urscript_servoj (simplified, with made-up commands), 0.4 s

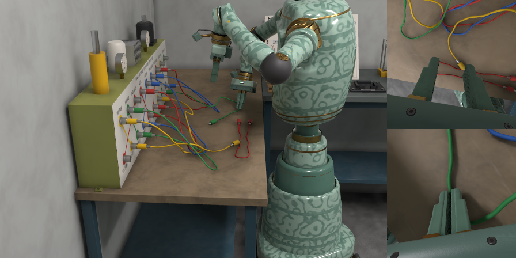R joints 54 55 -93 136 55 -68 42, 292 -117 840, 17 40 -90, 91 -42 -1, 3. L joints 71 73 -41 132 144 -137 106, 371 326 1113, 18 0 -98, 0 -100 0, 34. Torso joints 347. Base. Camera 249 1916 1586, 12 -91 -39, -99 -11 -3
right: servoj([0.9410, 0.9518, -1.6290, 2.3672, 0.9512, -1.1919, 0.7332])
right: rq_move(247)
left: servoj([1.2443, 1.2693, -0.7198, 2.2978, 2.5080, -2.3920, 1.8579])
left: rq_move(177)
set_torso([0.347])
set_base([0.000, 0.000, 0.0000])

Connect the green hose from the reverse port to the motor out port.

right: servoj([0.9440, 0.9625, -1.6312, 2.3695, 0.9625, -1.1887, 0.7229])
right: rq_move(254)
set_base([0.000, 0.000, 0.0001])
